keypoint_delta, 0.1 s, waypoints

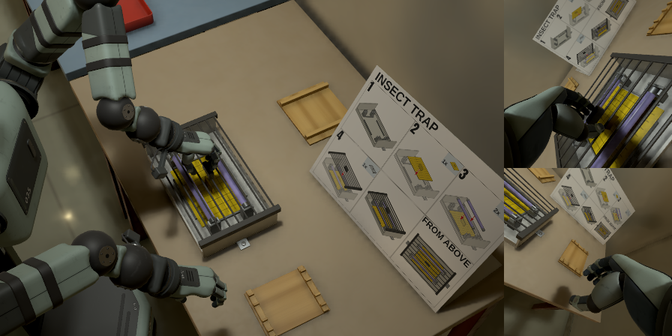R -95 1052 476, -1 100 0, 97 1 22, 40, tips 13 13 104, 17 66 105, 4 66 106, -11 66 102. L -105 1104 794, 4 100 0, -94 4 -35, 27, tips 13 -20 105, 18 -59 105, 3 -59 105, -10 -59 102. Base. Camera 1204, 0 81 58, 100 0 0

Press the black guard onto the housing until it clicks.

R500500500505499501496499499t500500500i500500500m499500500r500500500 L500499500496500499504500502t500500500i500499500m500499500r500500500 B500500500
